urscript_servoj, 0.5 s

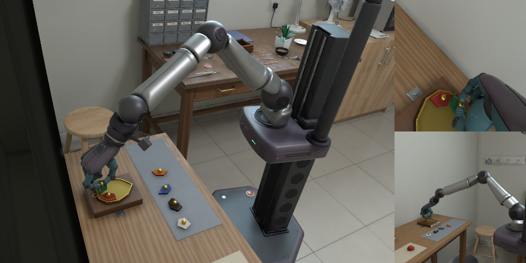R joints 2 53 38 68 -43 32 18, 702 244 38, 0 0 -100, 90 43 0, 2, tips 17 34 106, 19 57 108, 6 44 64, -10 42 58, -22 41 53. Torso joints 574. Camera 699 938 721, -29 -77 -57, -96 27 11
servoj([0.0358, 0.9310, 0.6586, 1.1935, -0.7519, 0.5604, 0.3059])
rq_move(251)
set_thumb([0.017, 0.034, 0.106])
set_index([0.019, 0.057, 0.108])
set_middle([0.006, 0.044, 0.064])
set_ring([-0.010, 0.042, 0.058])
set_little([-0.022, 0.041, 0.053])
set_torso([0.574])

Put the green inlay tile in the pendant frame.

servoj([0.0209, 0.9312, 0.6250, 1.2128, -0.7660, 0.5242, 0.3488])
rq_move(255)
set_thumb([0.017, 0.037, 0.105])
set_index([0.019, 0.054, 0.106])
set_middle([0.006, 0.044, 0.065])
set_ring([-0.011, 0.042, 0.057])
set_little([-0.021, 0.040, 0.053])
